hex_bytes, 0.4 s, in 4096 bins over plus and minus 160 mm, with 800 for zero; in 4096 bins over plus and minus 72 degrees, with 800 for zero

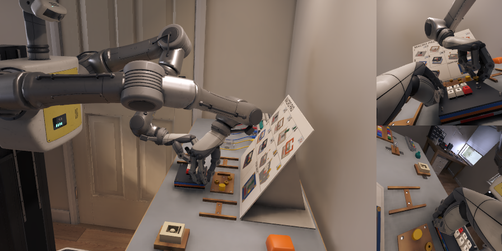R 63 438 848, 1 100 -1, -85 0 -53, 4, tips 17 43 132, 25 57 136, 10 68 137, -11 44 65. L 39 445 972, 51 77 -38, -85 53 -6, 0, tips 19 -52 130, 25 -62 135, 7 -64 134, -11 -45 64. Base. Camera 481, 1 30 95, 100 -2 0

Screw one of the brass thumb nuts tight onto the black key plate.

7EC8047FF80680137AE978058148097EE7C37EF7F383B8028017FE8277F17FD7FE800800800FFF800800800800800800800800800800800800800802802
